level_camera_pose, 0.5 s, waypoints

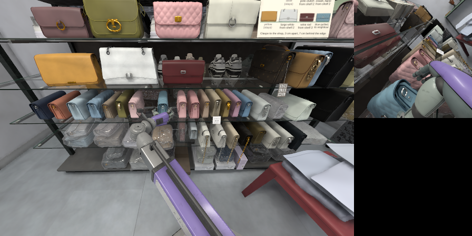R -85 354 631, -6 8 99, 100 -4 7, 84, tips 15 -2 122, 21 97 121, 4 98 123, -13 97 119, -28 96 101. Base. Head -2 33. Camera 1102, 0 55 84, 100 0 0
R479589408494508599600496507084t500500500i500500500m500500500r500500500l500500500 B500500500 E500500

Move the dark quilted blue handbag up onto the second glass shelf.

R478588426493509599600496508072t499506500i500495501m500494500r500495500l500495503
